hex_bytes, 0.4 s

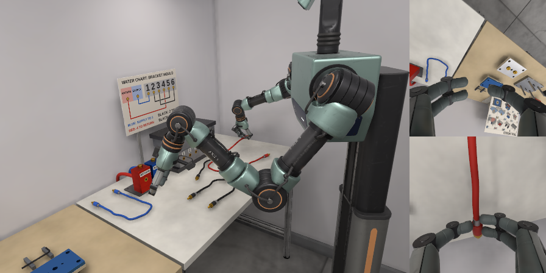R 216 609 1635, 19 93 30, -66 -11 74, 11, tips 0 -16 130, 12 11 130, -12 13 131. L -176 415 730, -43 90 7, -13 2 -99, 30, tips 0 24 130, 12 -23 130, -12 -23 130. Base. Camera 689, -2 34 94, 100 6 0

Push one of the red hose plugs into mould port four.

87C8427B177086572EFFF800800800800800800800800800800800800800800800C27800800800800800800800800800800800800
